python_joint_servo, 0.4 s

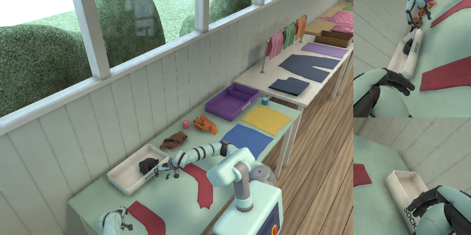R joints 84 42 -55 104 74 -90 79, 589 -18 128, 13 5 -99, 91 39 14, 44, tips 13 11 105, 18 68 105, 3 68 105. L joints 55 86 -33 105 121 -64 -3, 542 295 128, 7 -6 -100, -66 75 -9, 64, tips 13 0 105, 18 -76 105, 4 -76 105. Torso joints 157. Base. Camera -165 632 1267, 55 -59 -59, -75 -66 -5
right.servo_j([1.474, 0.741, -0.951, 1.808, 1.287, -1.567, 1.385])
right.gripper.move(0.044)
right.move_thumb(0.013, 0.011, 0.105)
right.move_index(0.018, 0.068, 0.105)
right.move_middle(0.003, 0.068, 0.105)
left.servo_j([0.960, 1.497, -0.577, 1.825, 2.120, -1.120, -0.044])
left.gripper.move(0.064)
left.move_thumb(0.013, 0.000, 0.105)
left.move_index(0.018, -0.076, 0.105)
left.move_middle(0.004, -0.076, 0.105)
torso.move(0.157)
base.move(0.000, 0.000, 0.000)

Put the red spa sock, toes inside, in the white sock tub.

right.servo_j([1.583, 0.492, -1.034, 1.579, 1.240, -1.692, 1.609])
right.gripper.move(0.040)
right.move_thumb(0.013, 0.012, 0.105)
right.move_index(0.018, 0.067, 0.105)
right.move_middle(0.003, 0.066, 0.105)
left.servo_j([0.698, 1.696, -0.442, 1.990, 2.327, -1.016, -0.306])
left.gripper.move(0.053)
left.move_thumb(0.013, -0.008, 0.104)
left.move_index(0.018, -0.069, 0.105)
left.move_middle(0.004, -0.072, 0.105)
